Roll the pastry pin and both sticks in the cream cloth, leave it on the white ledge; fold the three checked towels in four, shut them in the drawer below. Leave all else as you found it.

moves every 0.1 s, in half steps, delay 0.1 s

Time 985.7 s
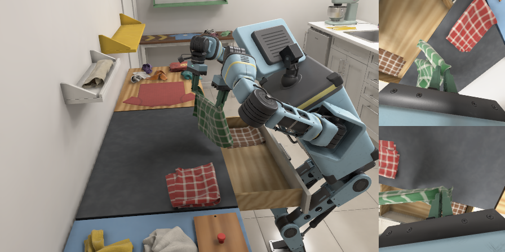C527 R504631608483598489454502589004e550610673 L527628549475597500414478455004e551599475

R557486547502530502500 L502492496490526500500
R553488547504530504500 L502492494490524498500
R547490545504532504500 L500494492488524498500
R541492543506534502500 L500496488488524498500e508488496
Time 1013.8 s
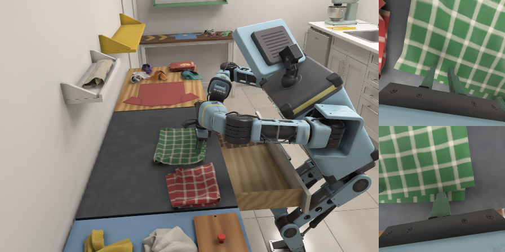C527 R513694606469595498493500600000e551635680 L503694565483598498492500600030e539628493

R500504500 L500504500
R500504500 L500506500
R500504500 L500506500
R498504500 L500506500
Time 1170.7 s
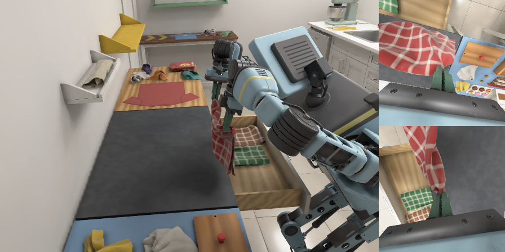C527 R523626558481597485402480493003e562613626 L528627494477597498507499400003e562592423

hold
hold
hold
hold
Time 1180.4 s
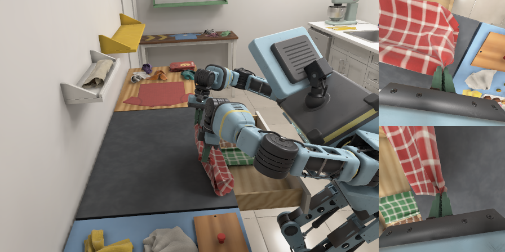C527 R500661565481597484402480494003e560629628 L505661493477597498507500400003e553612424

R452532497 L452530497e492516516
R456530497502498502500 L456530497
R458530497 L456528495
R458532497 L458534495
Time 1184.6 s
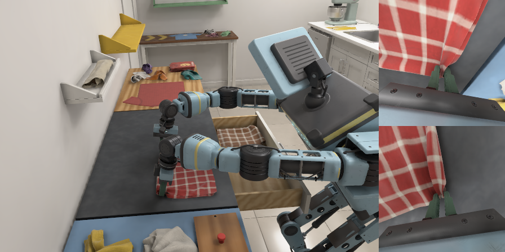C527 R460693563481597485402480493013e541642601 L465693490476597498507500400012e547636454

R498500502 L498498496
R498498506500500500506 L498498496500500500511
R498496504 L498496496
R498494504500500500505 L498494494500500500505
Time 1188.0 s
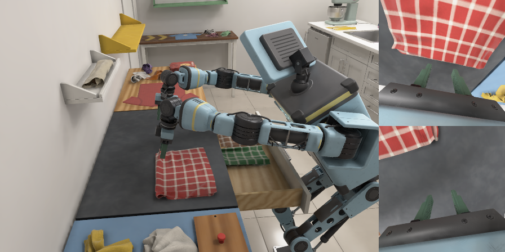C527 R460670605480597485403479493045e540631644 L465670528476597498507499400050e545624490

B500481500
B500486499
B500492499
hold
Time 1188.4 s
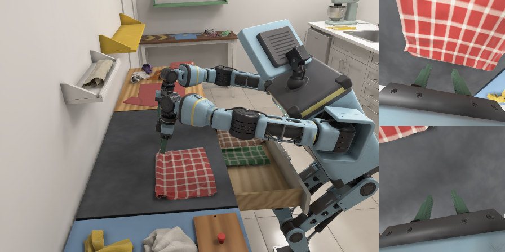C527 R459670614480597485402479493045e540631651 L465670536476597498507499400050e544624497

hold
hold
hold
hold
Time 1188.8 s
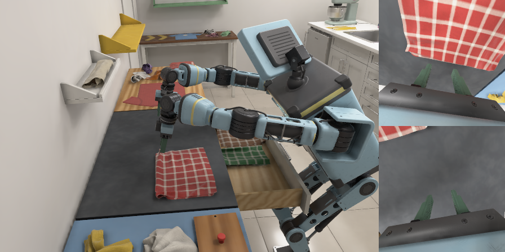C527 R459670613480597485403479493045e540631651 L465670536476597498507499400050e544624497

hold
hold
R510500490498514500500
R520500483498528498503
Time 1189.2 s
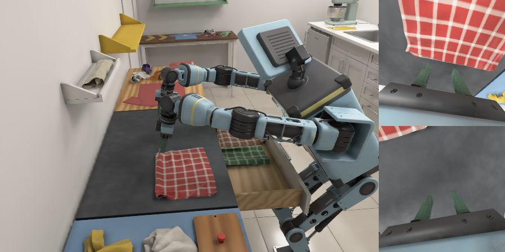C527 R460670613480597485402479494045e540631652 L464670536476597498507499400050e544624497

R527500475498532498500 L500500498
R531500469498532498500
R535502465498532496500 L500500496
R537500461496532496500 L500500496500500500503
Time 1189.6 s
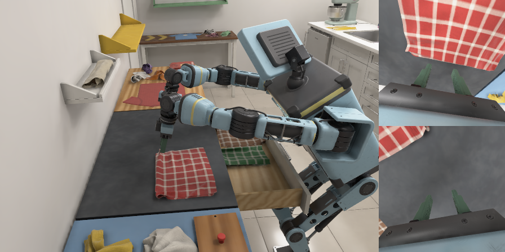C527 R466670607479597488404481519048e541631654 L464670536476597498507499400050e544624497

R539500457496532498500 L500500496
R543500453498532498503e500492498 L500500496
R545502449498532496500 L500500494
R545500447496532498500 L500502494
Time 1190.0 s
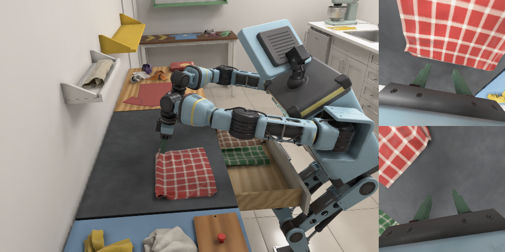C527 R475670597479597491411484542051e541630654 L464670535476597498507499400053e544623496

R543502445496532498500 L500504494
R543500445496532498500 L498500496
R543502443498532496500 L498500494
R541502441498532496503e489490470 L500502494500500500503
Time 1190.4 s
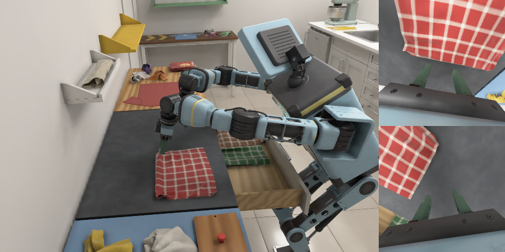C527 R485670585479598494423487563051e539631649 L464670533476597498507499400053e544623495

R540500439496532498500 L500502494
R537500441496532498503 L500500494
R533500443496532496500 L500500494
R529502443496532496500 L498502494
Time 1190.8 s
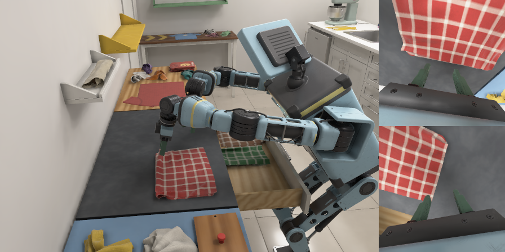C527 R494671572481598497441491580055e536629641 L464671532476597498507499400056e544624493

R525502445498530498500 L498502492
R521504445498530498500 L500504494
R517508442496524500503e491494450 L500508492502500500500
R515512440496518500500 L498512492502500500503
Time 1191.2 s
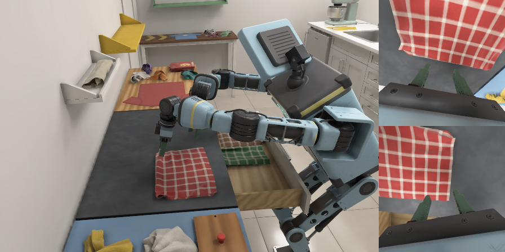C527 R499671559483599499461494592058e534629630 L464671531476597498507500400056e544624491

R514518436496518500500 L498518490
R514524432496518500500 L498526488
R512528432496516502500 L498530486
R512530434498516502503 L498530488
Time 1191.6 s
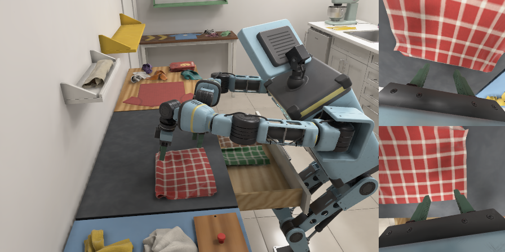C527 R502676545483599499474497596058e533631617 L464676528476597498507500400059e543627489

R511530442498518500500 L498528490
R509528448496518500500e503510452 L498526490500500500503
R507522460496516502500e503504462 L500522492
R505514470496514502500 L500516494
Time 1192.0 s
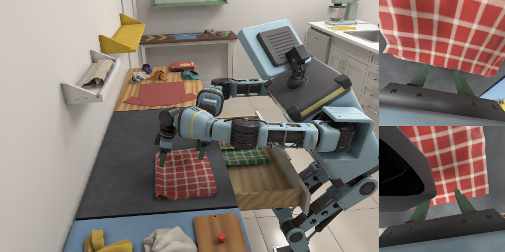C527 R505682532483599499487499599061e533634606 L463682526476597499507500400062e543630486

R502506486496510500500
hold
R498500500500500500500
L500500500
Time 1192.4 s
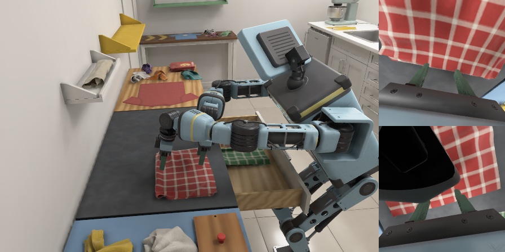C527 R505683530483599499493500600061e534634604 L463683525476597499507500400062e543630486

R500500500
hold
hold
R502510498 L500510500
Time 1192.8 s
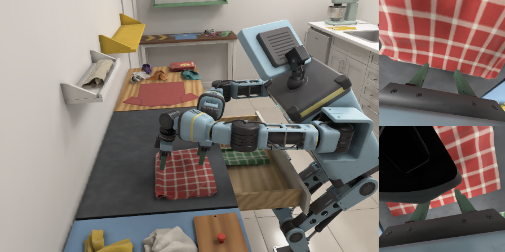C527 R505684530483599499493500600061e534634604 L463683525476597499507500400062e543630486

R504520494 L500522498
R504528492 L500530498
R504532492 L502532498
R504530494 L502530500498502500500
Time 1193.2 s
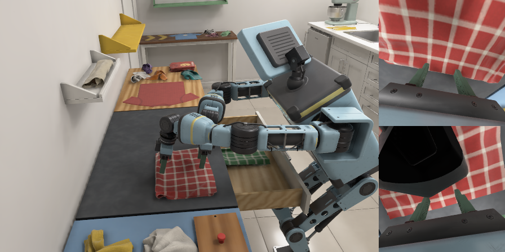C527 R506689528483599499493500600061e534638603 L463689525476597498507500400062e543633485

R502522494500500502500 L500522500
R502512496 L500512500
hold
hold
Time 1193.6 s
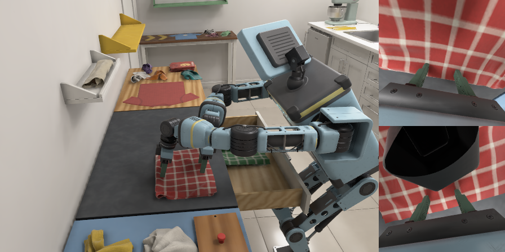C527 R506692527482598499493500600061e534639602 L463692525476597498506499400062e543635486

hold
R500502502 L500502500
R498504502 L498504500
R498506500 L498508500
R498508500 L498508500
R500508500 L498508500
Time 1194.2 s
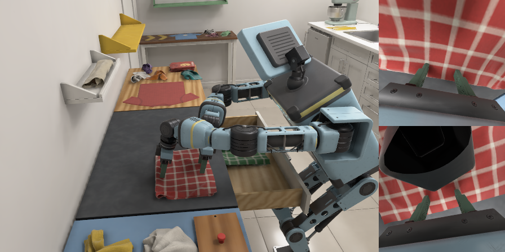C527 R506693527482598499493500600061e534640602 L463694525476597498506499400062e543636486

R498506500 L498508500
R498506500 L498508500
R498508500 L498510500
L498510500500500498500
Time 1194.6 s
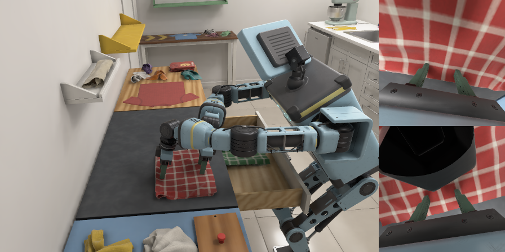C527 R506695527482598499493500600061e534641602 L463694525475597498506500400061e543636487

R498506500
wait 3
R498508500
hold
hold
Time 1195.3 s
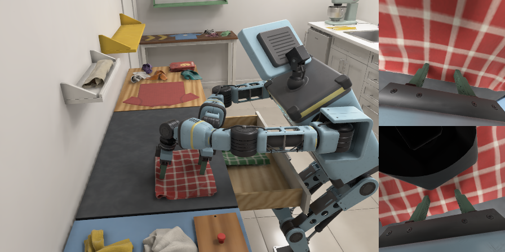C527 R506695527482598498493501600061e534641602 L463694525476597498506500400061e543636487

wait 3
R498508500500500500500
L498512500
R498510500500500500500
L500510500
R498508500
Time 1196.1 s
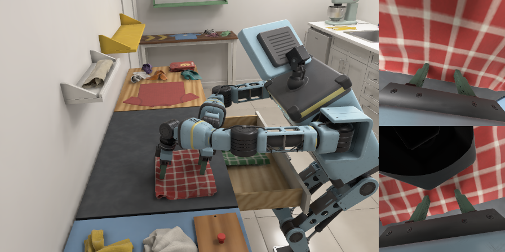C527 R506695527482598497493502600061e534641603 L463694525476597498506500400061e543636487

hold
hold
R498508500500500500496 L500512500500500500495
hold
R498510500
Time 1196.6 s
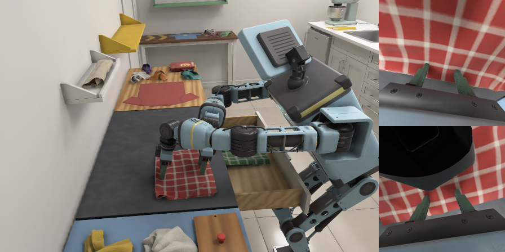C527 R506695527482598496493502600057e534641603 L463694525475597499507500400057e543636486

hold
R498510500502500498495 L498512500498500498496
hold
L500512498500500500497
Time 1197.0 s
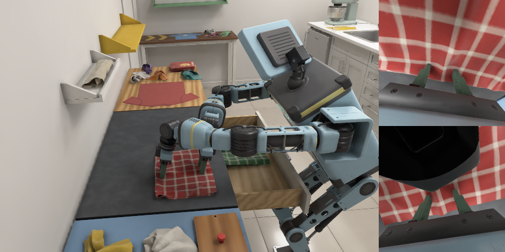C527 R506695527483598497493502600052e534641603 L463694525476597498507500400053e543636488

L500512498500500500490
R500510502502500500496 L500514498498500498497
hold
R498510502502500500497 L500512500
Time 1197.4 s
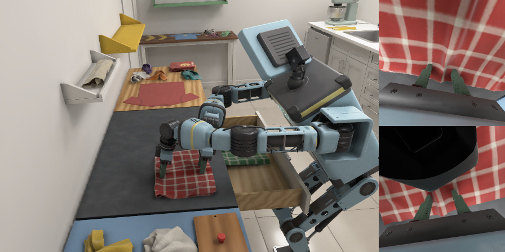C527 R506695527482598497492502600048e534641603 L463694525476597498507500400047e543636487

hold
R498510502502500500497 L500514500500500500496
hold
L500512500
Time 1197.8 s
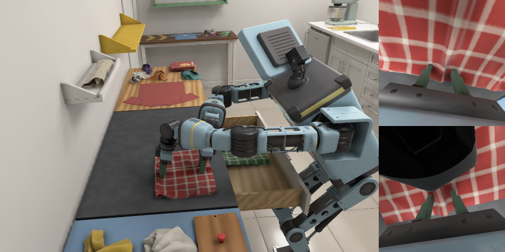C527 R506695527482598497492502600043e534641603 L463694525475597499507500400043e543636486

hold
R498512502500500500495 L500514500498500498495
hold
R500510502 L500512500
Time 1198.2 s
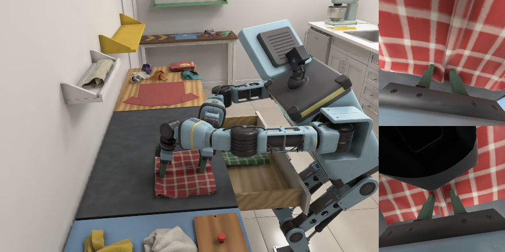C527 R506695527482598496492502600038e534641603 L463694525475597498507500400038e543636487

hold
R498510502502500498495 L500514500500500498495
hold
L500512500
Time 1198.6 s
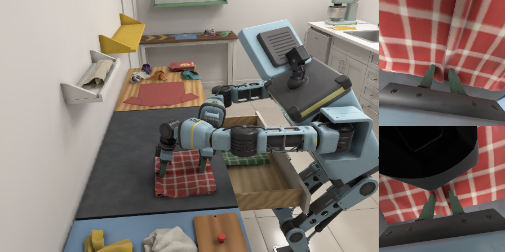C527 R506695527482598497492502600033e534641603 L463694525476597498507500400033e543636487

hold
R498510500502502500496 L500512500500500500495
hold
R500510500500500500497 L500514498
R500510502500500500490
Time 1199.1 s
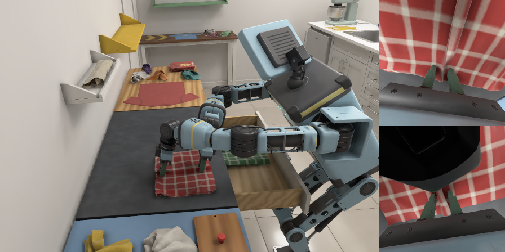C527 R506695527482598497493502600026e534641603 L463694525475597499507500400029e543636487

R498510502502500500497 L500512498498500498495
R498512500
hold
R500510500500500498500
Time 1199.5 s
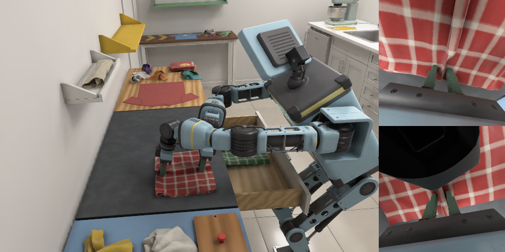C527 R506695527482598497493501600023e534641603 L463694525476597498507500400024e543636487

R500510500500500498496 L498514500500502498495
hold
hold
R498512500 L500512498
